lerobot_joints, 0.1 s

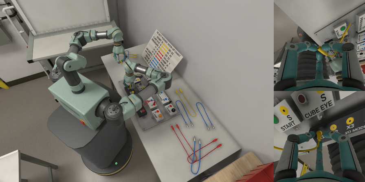R joints 90 20 -98 114 -124 99 59, 409 -37 59, 0 0 -100, -100 -9 0, 28, tips 0 -22 146, 19 11 146, -19 11 146. L joints 93 33 -86 89 -108 113 -12, 496 127 166, -21 -20 -96, 84 -55 -7, 12, tips 0 16 131, 12 -7 131, -11 -6 131. Torso joints 330. Base. Camera -170 -502 1044, 47 32 -82, 57 -82 0
{"right_j1.pos": 89.7, "right_j2.pos": 20.3, "right_j3.pos": -98.2, "right_j4.pos": 114.2, "right_j5.pos": -124.5, "right_j6.pos": 99.1, "right_j7.pos": 58.6, "right_grip.pos": 20, "right_thumb_x.pos": 0.0, "right_thumb_y.pos": -22.2, "right_thumb_z.pos": 146.1, "right_index_x.pos": 19.0, "right_index_y.pos": 10.8, "right_index_z.pos": 146.2, "right_middle_x.pos": -19.1, "right_middle_y.pos": 11.3, "right_middle_z.pos": 146.5, "left_j1.pos": 93.4, "left_j2.pos": 32.6, "left_j3.pos": -85.6, "left_j4.pos": 89.4, "left_j5.pos": -108.4, "left_j6.pos": 113.5, "left_j7.pos": -11.7, "left_grip.pos": 8, "left_thumb_x.pos": 0.0, "left_thumb_y.pos": 15.5, "left_thumb_z.pos": 131.2, "left_index_x.pos": 11.7, "left_index_y.pos": -7.1, "left_index_z.pos": 131.2, "left_middle_x.pos": -11.0, "left_middle_y.pos": -6.3, "left_middle_z.pos": 131.4, "t1.pos": 330.0, "forward.pos": 0.0, "left.pos": 0.0, "turn_left.pos": 0.0}

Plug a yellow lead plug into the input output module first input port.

{"right_j1.pos": 91.3, "right_j2.pos": 20.4, "right_j3.pos": -97.1, "right_j4.pos": 114.5, "right_j5.pos": -122.9, "right_j6.pos": 100.2, "right_j7.pos": 58.0, "right_grip.pos": 20, "right_thumb_x.pos": 0.0, "right_thumb_y.pos": -22.8, "right_thumb_z.pos": 146.3, "right_index_x.pos": 19.2, "right_index_y.pos": 10.9, "right_index_z.pos": 146.1, "right_middle_x.pos": -18.9, "right_middle_y.pos": 11.4, "right_middle_z.pos": 146.5, "left_j1.pos": 93.4, "left_j2.pos": 32.6, "left_j3.pos": -85.6, "left_j4.pos": 89.4, "left_j5.pos": -108.4, "left_j6.pos": 113.5, "left_j7.pos": -11.7, "left_grip.pos": 0, "left_thumb_x.pos": 0.0, "left_thumb_y.pos": 7.9, "left_thumb_z.pos": 126.3, "left_index_x.pos": 9.8, "left_index_y.pos": -1.9, "left_index_z.pos": 128.6, "left_middle_x.pos": -11.1, "left_middle_y.pos": -2.2, "left_middle_z.pos": 130.7, "t1.pos": 330.0, "forward.pos": 0.0, "left.pos": 0.0, "turn_left.pos": 0.0}
